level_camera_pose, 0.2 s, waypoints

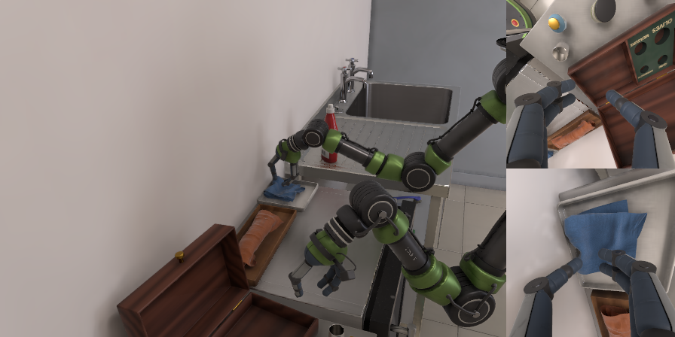R 59 792 1452, -25 96 11, 85 27 -46, 22, tips 0 -20 146, 12 19 147, -12 19 147. L 93 684 761, -23 97 10, -91 -17 -38, 43, tips 0 31 145, 12 -30 147, -12 -29 147. Base. Camera 856, -2 46 89, 100 5 0
R515698613475596511585527454022t500500500i500500500m500500500 L523671440477597510409483462043t500500500i500500500m500500500 B500500500

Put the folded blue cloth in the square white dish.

R522687610478597509585523453023m500501500 L523671440478597510409483462044
